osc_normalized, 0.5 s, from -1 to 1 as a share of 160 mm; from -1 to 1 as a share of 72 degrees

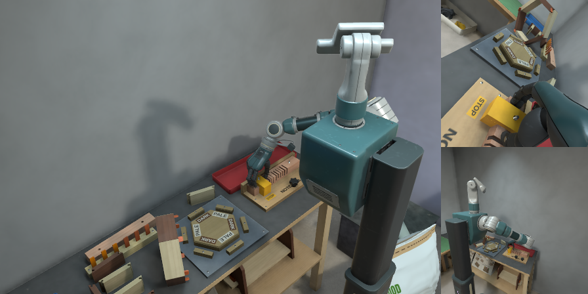R 480 -129 69, 0 0 -100, 2 100 0, 52, tips 15 13 124, 23 80 125, 6 80 125, -10 40 66, -21 39 60. Base. Camera -408 823 1186, 62 -52 -59, -67 -74 -5

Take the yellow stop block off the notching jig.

[-0.013, 0.004, 0.004, -0.005, 0.000, -0.006, 0.27, 0.000, 0.054, 0.000, 0.000, -0.054, 0.000, 0.000, -0.059, -0.001, 0.000, 0.000, 0.000, 0.000, 0.000, 0.000, 0.000, 0.000, 0.000]
